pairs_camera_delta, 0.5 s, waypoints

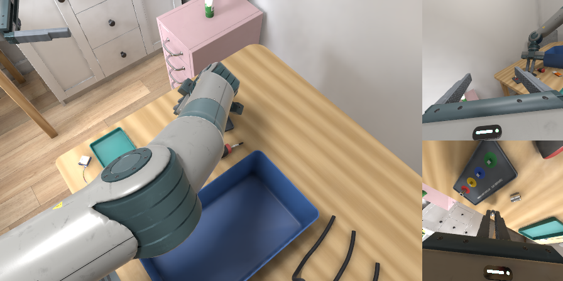R -86 -98 857, -38 6 92, -50 83 -26, 13. L -362 -324 755, 98 -12 13, 16 93 -33, 128. Camera 755, -2 -49 -87

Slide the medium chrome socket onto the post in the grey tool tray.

R: position x=+33 y=-19 z=-3 rotation rx=-8.8 ry=+20.1 rz=-29.8 grip=-13 | L: rotation rx=+0.1 ry=+0.0 rz=+0.0
